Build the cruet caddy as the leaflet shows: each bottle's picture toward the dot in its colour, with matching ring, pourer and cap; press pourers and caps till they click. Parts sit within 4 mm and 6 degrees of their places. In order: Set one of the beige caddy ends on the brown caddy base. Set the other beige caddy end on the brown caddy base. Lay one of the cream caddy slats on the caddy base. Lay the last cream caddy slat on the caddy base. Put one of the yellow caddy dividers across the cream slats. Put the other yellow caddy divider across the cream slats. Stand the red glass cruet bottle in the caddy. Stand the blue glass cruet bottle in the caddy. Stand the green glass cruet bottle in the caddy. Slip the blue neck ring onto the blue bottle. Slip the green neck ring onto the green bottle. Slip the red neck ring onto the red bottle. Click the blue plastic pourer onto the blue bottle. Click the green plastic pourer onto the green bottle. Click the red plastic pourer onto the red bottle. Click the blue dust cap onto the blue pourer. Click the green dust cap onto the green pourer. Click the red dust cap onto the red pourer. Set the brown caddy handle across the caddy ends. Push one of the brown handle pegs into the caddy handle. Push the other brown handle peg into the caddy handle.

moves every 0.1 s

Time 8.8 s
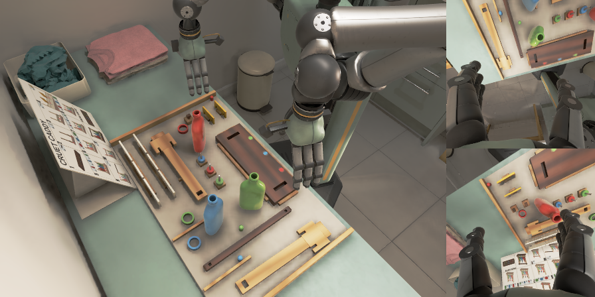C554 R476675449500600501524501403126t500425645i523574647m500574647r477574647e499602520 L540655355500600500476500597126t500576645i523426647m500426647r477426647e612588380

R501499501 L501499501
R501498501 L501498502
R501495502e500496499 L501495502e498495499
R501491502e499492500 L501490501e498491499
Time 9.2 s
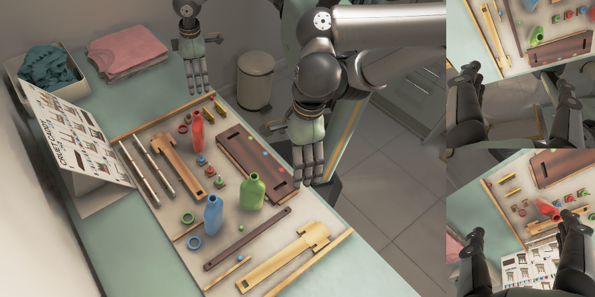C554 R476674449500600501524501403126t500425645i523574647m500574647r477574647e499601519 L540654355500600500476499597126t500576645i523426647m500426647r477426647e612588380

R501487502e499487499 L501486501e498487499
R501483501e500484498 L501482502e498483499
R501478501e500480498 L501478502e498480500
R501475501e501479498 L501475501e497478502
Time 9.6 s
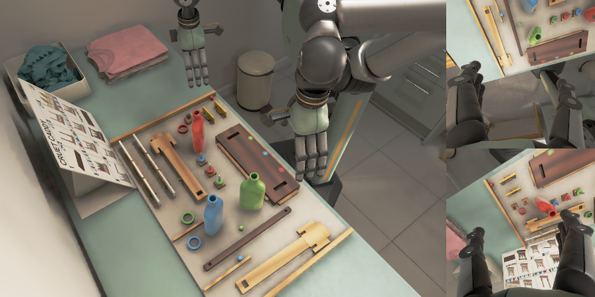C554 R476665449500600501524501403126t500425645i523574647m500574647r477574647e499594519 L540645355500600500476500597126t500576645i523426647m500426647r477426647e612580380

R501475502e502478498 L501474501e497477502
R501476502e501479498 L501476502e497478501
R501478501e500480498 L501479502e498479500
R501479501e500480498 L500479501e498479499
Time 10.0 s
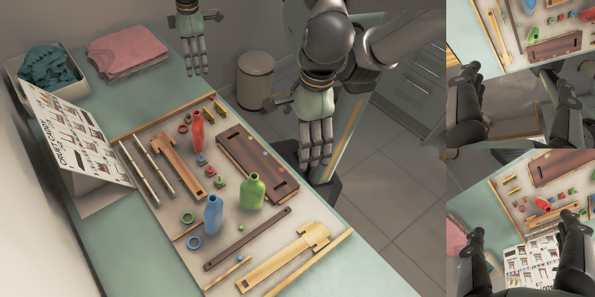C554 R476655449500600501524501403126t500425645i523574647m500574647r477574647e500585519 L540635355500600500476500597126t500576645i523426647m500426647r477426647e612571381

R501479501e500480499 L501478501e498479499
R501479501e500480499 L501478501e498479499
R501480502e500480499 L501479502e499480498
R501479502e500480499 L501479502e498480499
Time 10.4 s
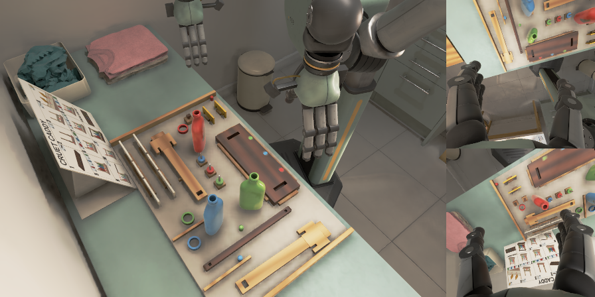C554 R476647449500600501524501403126t500425645i523574647m500574647r477574647e500575519 L540626355500600500476500597126t500576645i523426647m500426647r477426647e612562381

R501479501e500481498 L501479502e498480499
R501480501e499481498 L501480501e498480499
R501479502e500480499 L501479501e498479499
R501479502e500480499 L501479502e498480499
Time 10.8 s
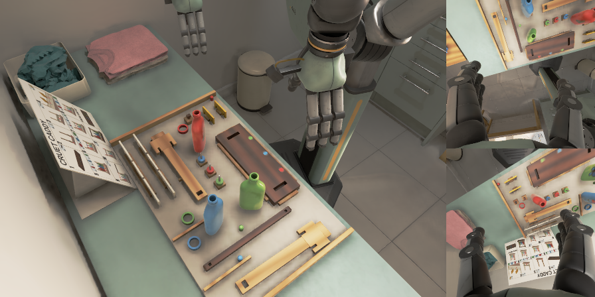C554 R476637449500600501524501403126t500425645i523574647m500574647r477574647e500567519 L540617355500600500476500597126t500576645i523426647m500426647r477426647e612553381

R501478502e500480498 L501478502e498479500
R501479501e500481498 L501479502e498480499
R501479501e500480498 L501478502e498480499
R501479501e500480498 L501478501e498479500
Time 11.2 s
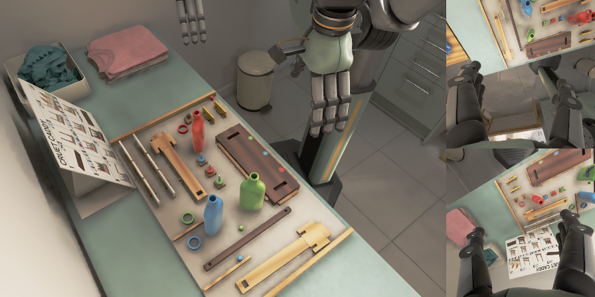C554 R476628449500600501524501403126t500425645i523574647m500574647r477574647e500558519 L540608355500600500476500597126t500576645i523426647m500426647r477426647e612544381

R501478502e500479499 L501478501e498479500
R501479502e500480499 L501479502e498479499
R501480502e499481499 L501480502e498480498
R501480502e499481498 L501479502e498480499
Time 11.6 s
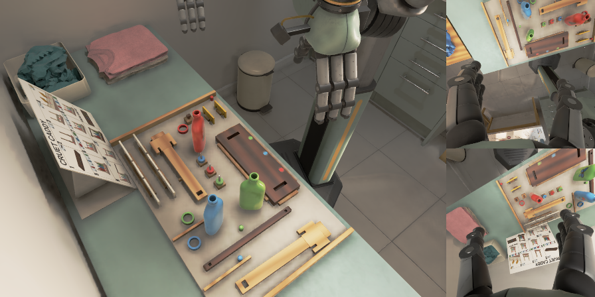C554 R476619449500600501524501403126t500425645i523574647m500574647r477574647e500549519 L540599355500600500476500597126t500576645i523426647m500426647r477426647e612535381

R501479502e500480498 L501479502e498480499
R501479501e500480498 L501479501e498480499
R501479501e500480498 L501479501e498479499
R501480502e499480499 L501479502e498479499
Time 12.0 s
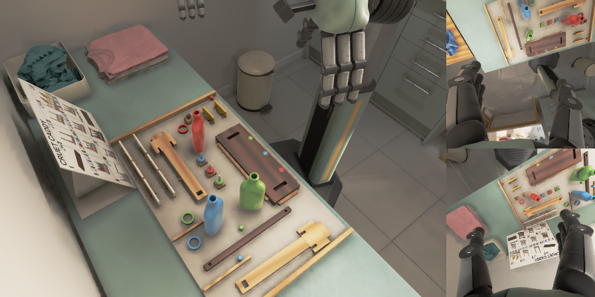C554 R476610449500600501524501403126t500425645i523574647m500574647r477574647e500539519 L540590355500600500476500597126t500576645i523426647m500426647r477426647e612526381

R501482502e498481499 L501482502e499481497
R501486502e497484499 L501486502e500484495
R501491502e498490499 L501490502e499490496
R501495501 L501494502e498495499
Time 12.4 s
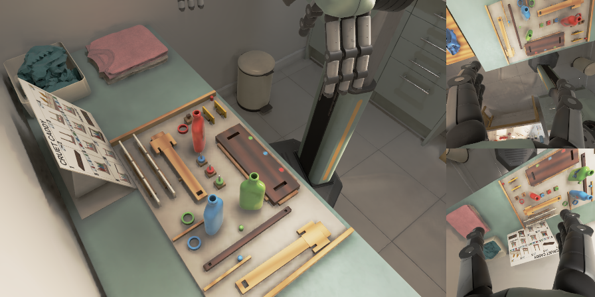C554 R476606449500600501524501403126t500425645i523574647m500574647r477574647e499533520 L540585355500600500476500597126t500576645i523426647m500426647r477426647e612519379

hold
R501498502
hold
hold
R501500503
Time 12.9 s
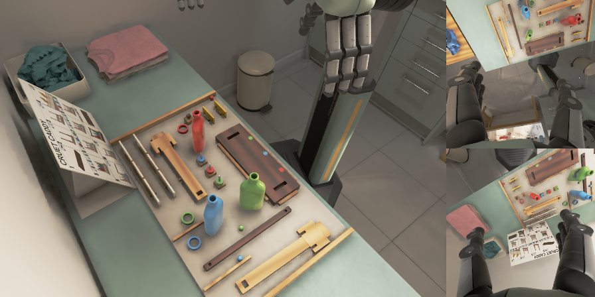C554 R476605449500600501524501403126t500425645i523574647m500574647r477574647e499532520 L540585355500600500476500597126t500576645i523426647m500426647r477426647e612518380

R498504506e500499503
R493509511e501497508
R487517519e501495514
R482526527e499497519 L501498502
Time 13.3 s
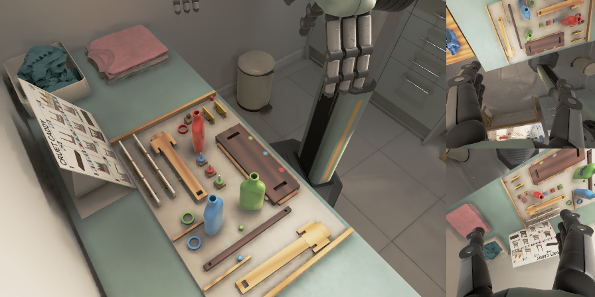C554 R473610453500600501524501403126t500425645i523574647m500574647r477574647e499531524 L540585355500600500476499597126t500576645i523426647m500426647r477426647e612518380

R477533534e491505524
R472537538e483515526
R471539539e479522527
R471540540
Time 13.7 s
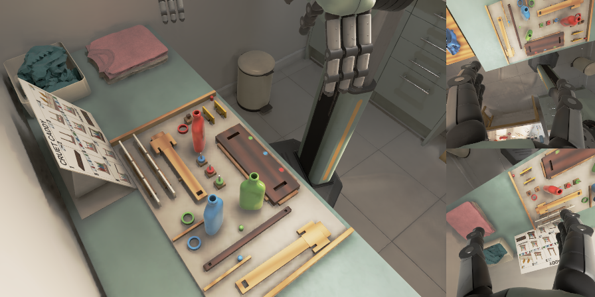C554 R460628471500600501524501403126t500425645i523574647m500574647r477574647e493536535 L540585355500600500476500597126t500576645i523426647m500426647r477426647e612518380

R472540539500500501500
R472540539
R472539539
R472539539e485530522
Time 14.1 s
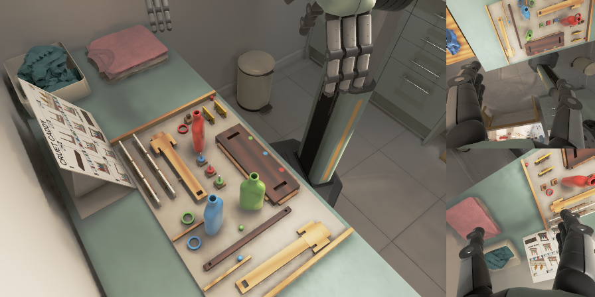C554 R447646488500600501524501403126t500425645i523574647m500574647r477574647e487547545 L540585355500600500476499597126t500576645i523426647m500426647r477426647e612518380

R472539539e486532521
R471540540e487536521
R471540540500500501500e489535518
R472540539e491534515
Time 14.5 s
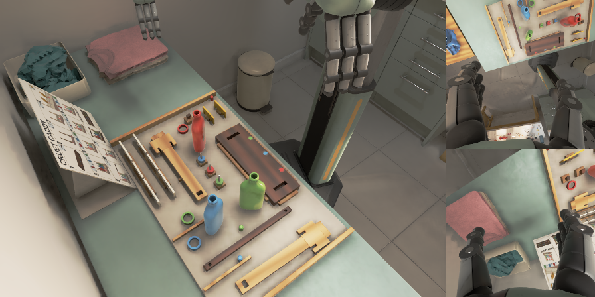C554 R434664505500600501524501403126t500425645i523574647m500574647r477574647e481561555 L540585355500600500476500597126t500576645i523426647m500426647r477426647e612518379

R473537536e493535514
R476534533e494532509
R481528527e496528507
R486521521e497522504
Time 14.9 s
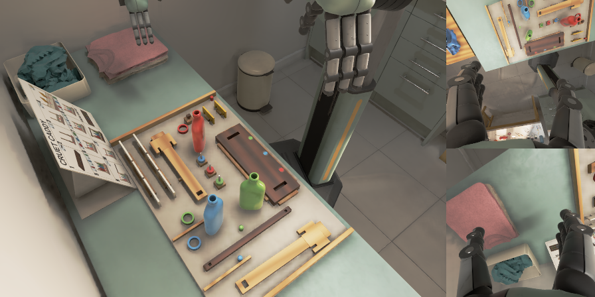C554 R425679518500600501524501403126t500425645i523574647m500574647r477574647e478575559 L540585355500600500476500597126t500576645i523426647m500426647r477426647e613518380

R492512513500500501500
R496505506
R499502503
hold
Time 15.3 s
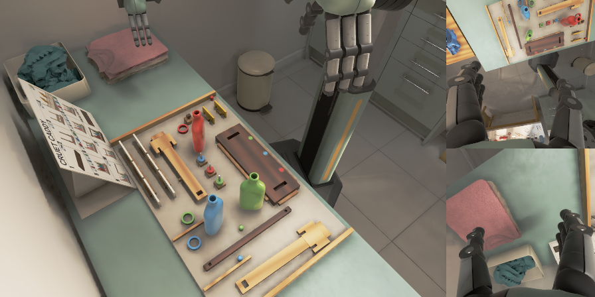C554 R423681520499600501524501403126t500425645i523574647m500574647r477574647e478579560 L540585355500600500476500597126t500576645i523426647m500426647r477426647e613518380

hold
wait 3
R502498501
hold
hold
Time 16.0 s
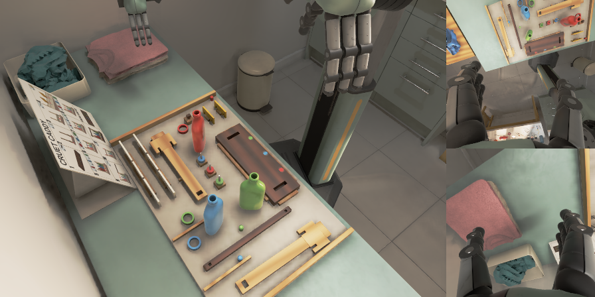C554 R423681521499600501524501403126t500425645i523574647m500574647r477574647e478578560 L540585355500600500476500597126t500576645i523426647m500426647r477426647e612518380

hold
hold
L502500499500499500500
L503502498500496501500
L504504496501493502500
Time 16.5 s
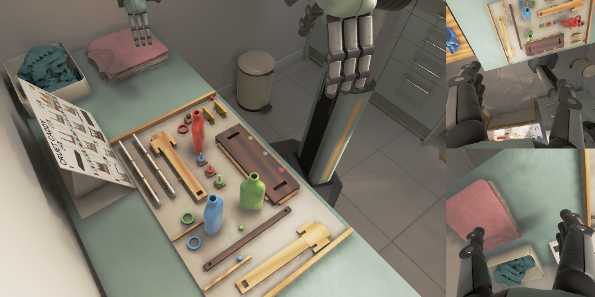C554 R423681521499600501524501403126t500425645i523574647m500574647r477574647e478578560 L540585354499600501472499596126t500576645i523426647m500426647r477426647e613519379

L506506493501491502500
L507508491501489502500
L507511490502487502500
L507513489502484503500
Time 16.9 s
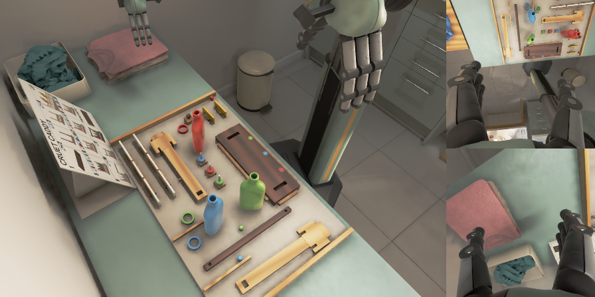C554 R423681521499600501524501403126t500425645i523574647m500574647r477574647e478578560 L543590350495600503455495589126t500576645i523426647m500426647r477426647e617523374

L506516488502482503500
L506518488503480503500
L505521488504478503500e510520484
L504524489505477503500
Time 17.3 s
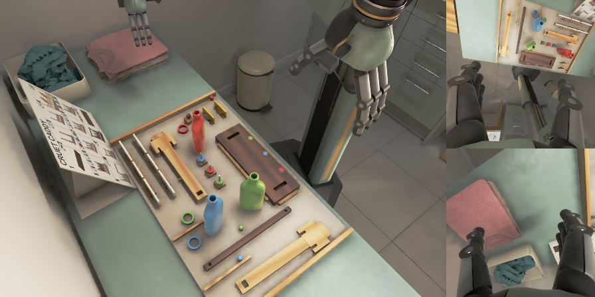C554 R423681520499600501524501403126t500425645i523574647m500574647r477574647e478579560 L544598344489599506430488570126t500576645i523426647m500426647r477426647e622532367

L502527491506476503500
L500529493506475502500
L497532495507474502500
L493534498508473502500e503535477
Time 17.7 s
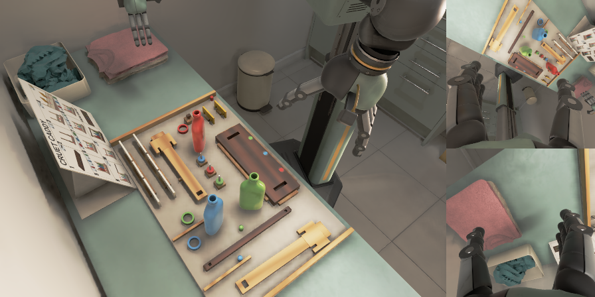C554 R423681520499600501524501403126t500425645i523574647m500574647r477574647e478579560 L543612340482598512409479536126t500576645i523426647m500426647r477426647e626545359

L489535501508473501500e499537477
L486536505508473500500e496537478
L482536509509473500500e493538479
L477536513510474499500e487540478
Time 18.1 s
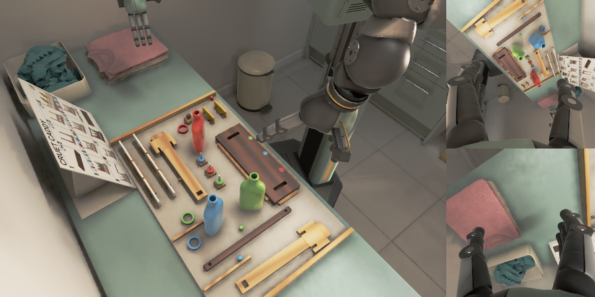C554 R423681520499600501524501403126t500425645i523574647m500574647r477574647e478579560 L536629342476596517403477493126t500576645i523426647m500426647r477426647e626561349

L472539520512475499500e481544478
L467541526514478498500e476547478
L464541532514483497500e467545480
L463539537513490496500e459541483
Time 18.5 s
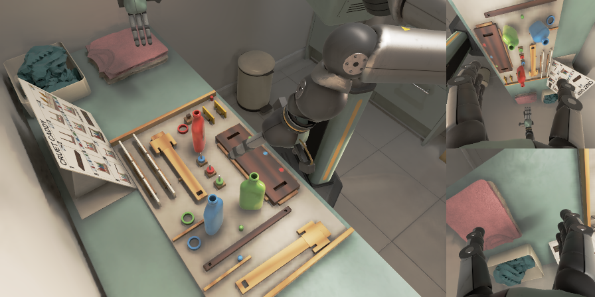C554 R423681520499600501524501403126t500425645i523574647m500574647r477574647e478578560 L523645352473592528408485463126t500576645i523426647m500426647r477426647e615580340

L464537541512494495500
L465533544510496494500e452531491
L467529545507497493500e449527494
L469525545504498493500e447517497
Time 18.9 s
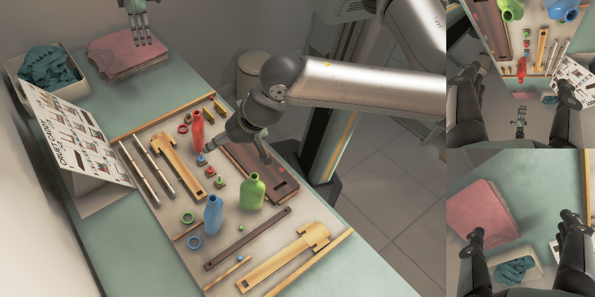C554 R423681520499600501524501403126t500425645i523574647m500574647r477574647e478578560 L505662373481589542411502455126t500576645i523426647m500426647r477426647e595594336

L472522542501499492500e445509501
L475518538498499492500e447502505
L479517535496499493500e449496507
L482515529494499494500e452492509
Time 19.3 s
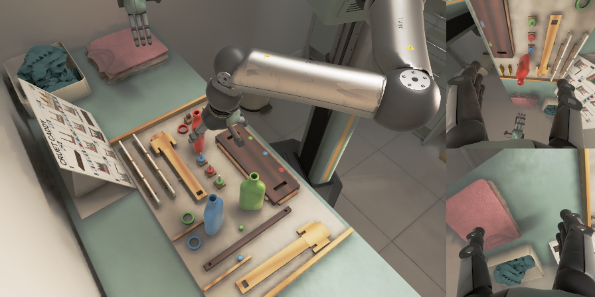C554 R423681520499600501524501403126t500425645i523574647m500574647r477574647e478578560 L495671389491592539412512453126t500576645i523426647m500426647r477426647e572595338

L484512523492499494500e453490512
L486509517491499495500e457486513
L487508512490499496500e461483514
L489506507489499497500e464483517
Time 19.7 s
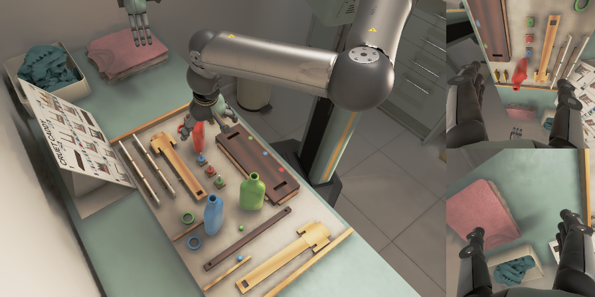C554 R423681521499600501524501403126t500425645i523574647m500574647r477574647e478579561 L489676395498596528414512451126t500576645i523426647m500426647r477426647e555589343

L490504503489498498500e469482516
L491502499489498499500e474481515
L492501497490498499500e477483515
L492499495491498500500e480484515
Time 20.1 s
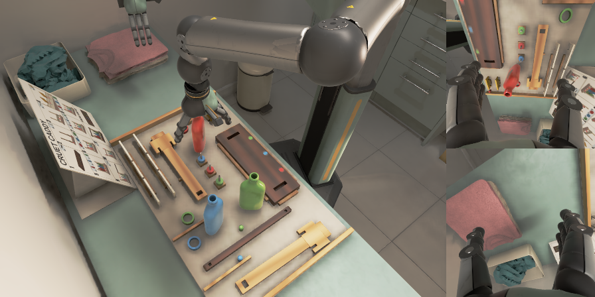C554 R423681521499600501524501403126t500425645i523574647m500574647r477574647e478578561 L484677395500599513416507447126t500576645i523426647m500426647r477426647e544581350

L493498495492498500500e484487512
L495498495493499500500e487488511
L497498495495499501500e490492509
L498498497496499501500e493495506
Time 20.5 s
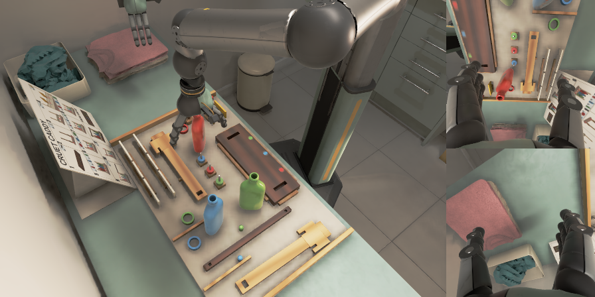C554 R423681521499600501524501403126t500425645i523574647m500574647r477574647e478578561 L481677392500600503417501444126t500576645i523426647m500426647r477426647e539576354

L500498499
hold
L501499500
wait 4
L502499501
L503498501
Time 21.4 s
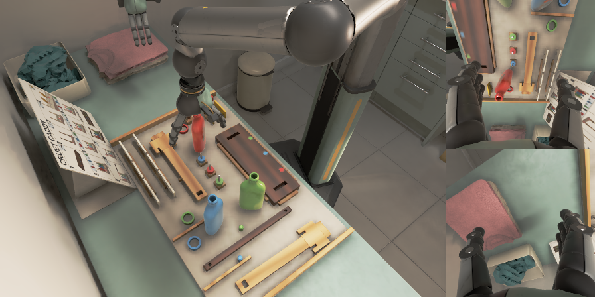C554 R423681521499600501524501403126t500425645i523574647m500574647r477574647e478578561 L481677392499600501417500444126t500576645i523426647m500426647r477426647e538575355

hold
L501499500
hold
hold
L500500501t500496500i500504500m500504500r500504500
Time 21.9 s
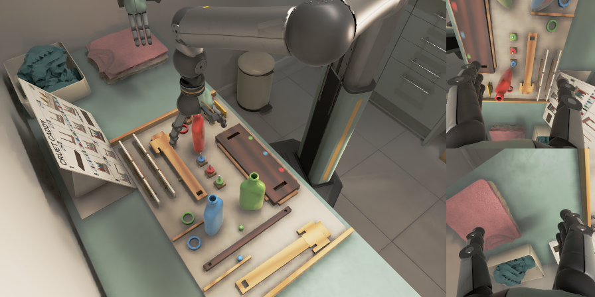C554 R423681521499600501524501403126t500425645i523574647m500574647r477574647e478578561 L481677392499600501417500444126t500576645i523426647m500426647r477426647e538575355

L497502501t500493500i500508500m500508500r500507500
L492505502t500490500i500510500m500510500r500510500
L487509502t500489500i500510500m500510500r500510500
L484514504t500491500i500510500m500510500r500511500
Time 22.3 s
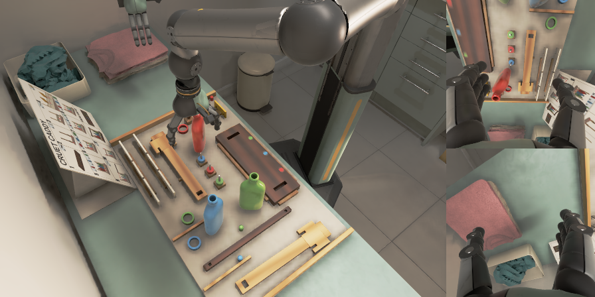C554 R423681521499600501524501403126t500425645i523574647m500574647r477574647e478578561 L479678392499600501417500444114t500567645i523435647m500435647r477435647e535577357

L482518505t500493500i500510500m500510500r500511500
L482520506t500494500i500511500m500511500r500511500
L483521507t500494500i500511500m500511500r500511500
L484522507t500493500i500511500m500511500r500511500
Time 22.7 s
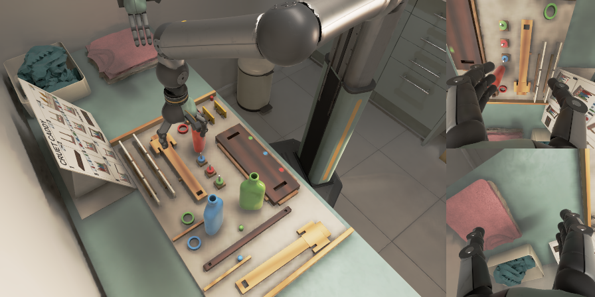C554 R423681521499600501524501403126t500425645i523574647m500574647r477574647e478578561 L469688395500600501417500444090t500558646i523450647m500450647r477450647e527582363

L483523507t500492499i500511500m500511500r500511500
L483523507t500491499i500512500m500512500r500511500
L484522507500500500500t500491500i500505500m500505500r500505500
L485522507t500490500i500505500m500505500r500505500e483514523
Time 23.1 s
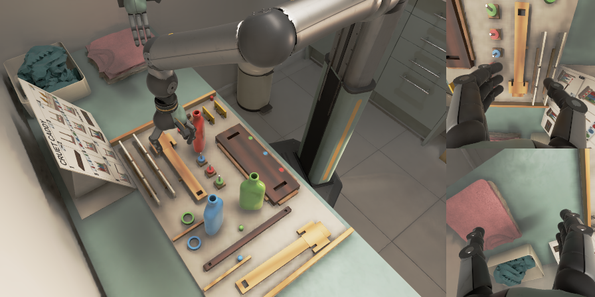C554 R423681521499600501524501403126t500425645i523574647m500574647r477574647e478578561 L461699397500600501417500444069t500549645i523462647m500462647r477462647e520589371

L487521509t500490500
L490520512t500490500
L495520516t500497499i500504499m500504499r500504499
L499519516t500486497i500509498m500509498r500509498
